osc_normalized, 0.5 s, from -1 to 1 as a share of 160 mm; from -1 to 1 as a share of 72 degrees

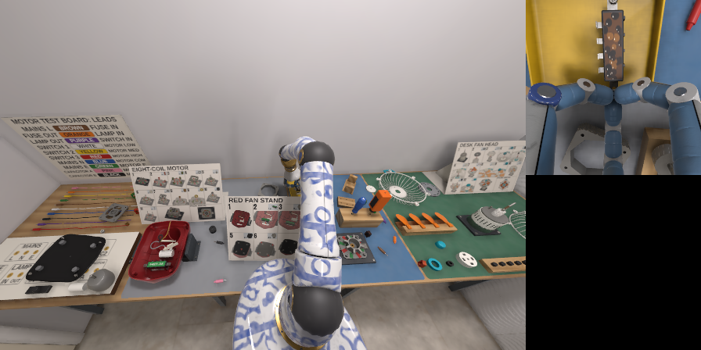R 596 -213 875, -4 -28 -96, -80 59 -14, 3, tips 0 -9 133, 9 5 133, -9 5 133. Base. Head -15 45. Camera 19 130 1612, 68 -18 -71, -26 -97 0

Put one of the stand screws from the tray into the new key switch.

[-0.034, 0.108, 0.358, 0.016, -0.013, -0.025, 1.00, 0.000, 0.000, 0.000, 0.000, 0.000, 0.000, 0.000, 0.000, 0.000, 0.000, 0.000, 0.000, 0.000, 0.000]
